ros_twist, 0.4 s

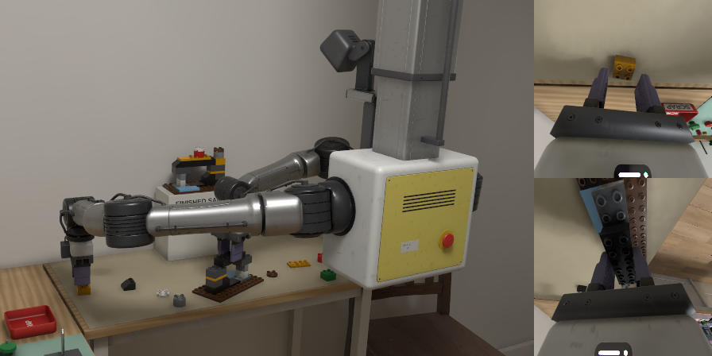R 387 223 93, -1 0 -100, -92 -39 1, 30. L 512 586 47, 0 0 -100, -98 19 0, 43. Base. Camera -1098 1057 734, 82 -52 -24, -52 -85 5

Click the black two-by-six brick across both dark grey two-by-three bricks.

right_twist: {linear: {x: 0.001, y: 0.001, z: -0.015}, angular: {x: 0.00, y: 0.00, z: 0.00}}
right_gripper: {position: 0.001}
left_twist: {linear: {x: 0.000, y: 0.000, z: -0.053}, angular: {x: 0.00, y: 0.00, z: -0.02}}
left_gripper: {position: 0.044}
cmd_vel: {linear: {x: 0.000, y: 0.000}, angular: {z: 0.000}}
